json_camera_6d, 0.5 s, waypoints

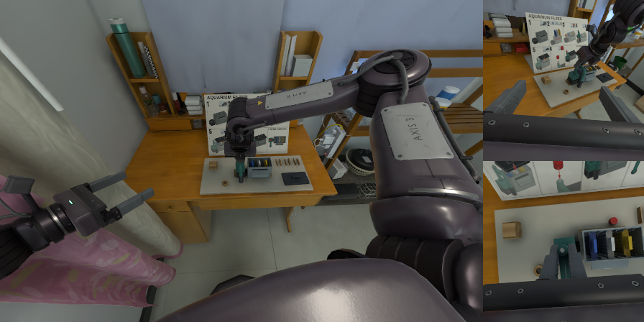R -7 -14 671, -2 29 96, 100 -3 3, 13. L -265 57 394, 52 -39 76, 85 29 -44, 110. Base. Camera 621, 0 -67 -74
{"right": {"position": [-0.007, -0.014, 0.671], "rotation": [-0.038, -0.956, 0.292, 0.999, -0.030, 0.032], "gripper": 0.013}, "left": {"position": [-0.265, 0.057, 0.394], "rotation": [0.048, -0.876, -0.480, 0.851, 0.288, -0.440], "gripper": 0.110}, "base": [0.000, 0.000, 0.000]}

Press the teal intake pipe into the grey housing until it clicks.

{"right": {"position": [-0.005, -0.016, 0.670], "rotation": [-0.039, -0.942, 0.333, 0.999, -0.029, 0.034], "gripper": 0.000}, "left": {"position": [-0.265, 0.054, 0.398], "rotation": [0.047, -0.878, -0.477, 0.850, 0.286, -0.442], "gripper": 0.110}, "base": [0.000, 0.000, 0.000]}
